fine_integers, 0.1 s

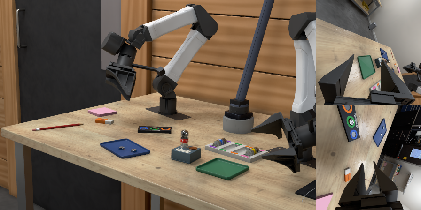R 274 -242 957, 60 49 -63, 33 57 75, 27. L 294 356 955, 76 -56 -33, -27 -73 62, 75. Camera 1235 1169 1346, -59 -77 -24, -80 61 1
27381,-24233,95669,7957,23519,9990,2724,29361,35579,95512,20987,918,11588,7500

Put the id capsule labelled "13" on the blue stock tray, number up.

26752,-22052,95137,4353,24583,8769,2724,29361,35579,95512,20987,918,11588,7500
